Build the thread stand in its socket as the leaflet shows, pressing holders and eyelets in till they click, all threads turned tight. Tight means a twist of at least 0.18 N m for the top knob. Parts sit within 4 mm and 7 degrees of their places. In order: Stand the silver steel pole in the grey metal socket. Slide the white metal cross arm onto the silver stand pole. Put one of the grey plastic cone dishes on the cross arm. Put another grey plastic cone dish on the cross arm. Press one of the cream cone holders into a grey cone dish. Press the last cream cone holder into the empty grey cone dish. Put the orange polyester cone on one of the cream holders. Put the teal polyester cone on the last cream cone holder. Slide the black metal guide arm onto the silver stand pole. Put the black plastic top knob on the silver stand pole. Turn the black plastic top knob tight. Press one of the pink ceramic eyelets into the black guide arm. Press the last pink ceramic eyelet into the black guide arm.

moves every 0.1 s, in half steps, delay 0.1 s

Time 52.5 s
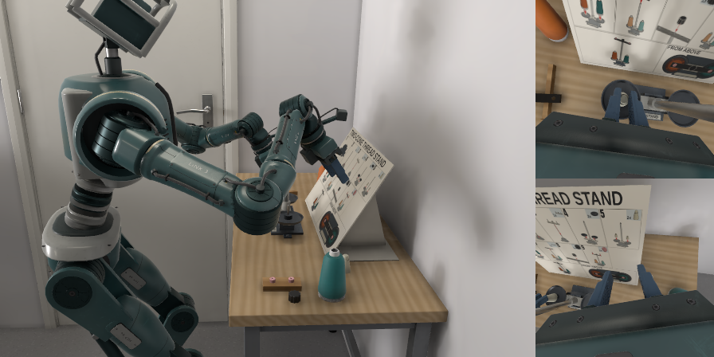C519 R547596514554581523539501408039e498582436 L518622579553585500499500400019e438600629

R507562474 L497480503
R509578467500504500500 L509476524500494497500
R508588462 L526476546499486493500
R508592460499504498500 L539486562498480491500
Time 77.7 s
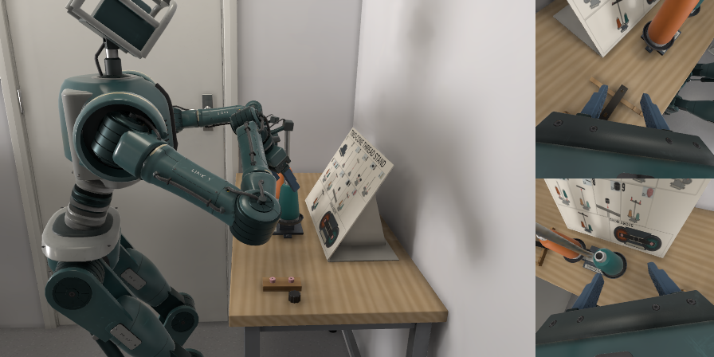C519 R514605525546583532557501418078e497589441 L506625626528581448412500452058e414587646

R504504458498508501500 L499568564502550499500
R503502482 L497550547502538499496
L497532531502524499500
R500500500 L499514517503512500496
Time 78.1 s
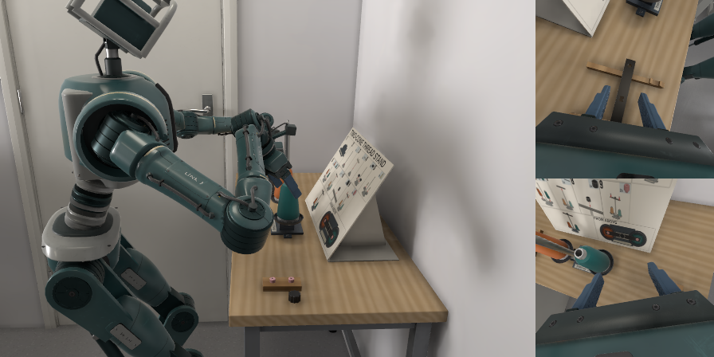C519 R515605517546584529552501415078e493589432 L505638638511580441402501482050e429590641

R500500500
hold
hold
L502508499
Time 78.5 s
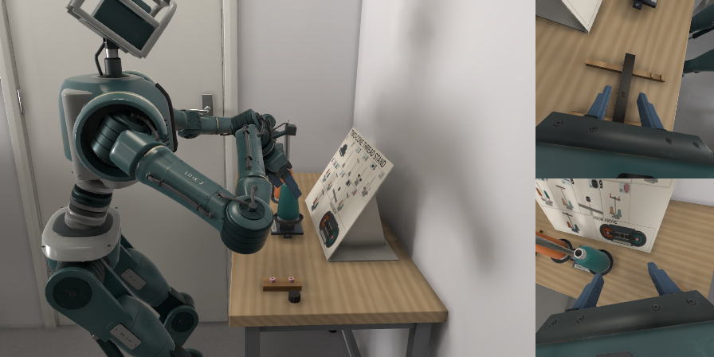C519 R515605517546584529552501415078e493589432 L505639639509581442401501485046e432589639

L502516496
L500526494500500500497
L500532494
L502530493
